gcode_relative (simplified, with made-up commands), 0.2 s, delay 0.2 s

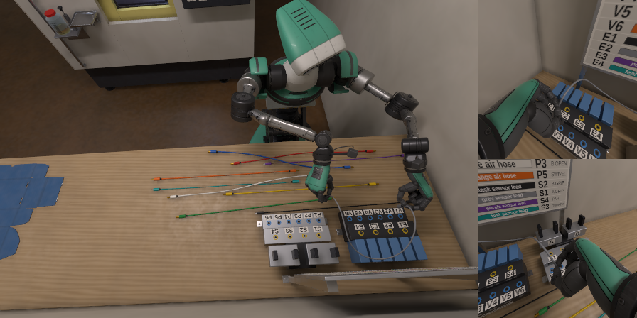R 694 -2 189, 36 44 -82, 75 -66 -2, 0, tips 17 38 107, 19 52 108, 6 45 62, -10 43 56, -22 42 51. L 746 253 185, 45 -42 -79, -67 -74 1, 0, tips 17 -39 107, 19 -51 108, 7 -45 62, -10 -43 55, -22 -42 51. Base. Camera 922 -302 1003, -45 -2 -89, 5 100 -5

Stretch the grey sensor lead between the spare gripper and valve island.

T1 G91 G1 X19.0 Y-1.1 Z-23.3 A0.4 B-0.5 C0.9 S0.0
T1 M100 (thumb) 0.5 1.0 -1.0
T1 M100 (index) 0.5 -0.5 -1.0
T2 G91 G1 X22.1 Y-0.5 Z-23.1 A-0.8 B-0.9 C-0.6 S0.5
T2 M100 (thumb) 0.5 -0.6 -1.0
T2 M100 (index) 0.5 1.0 -1.0
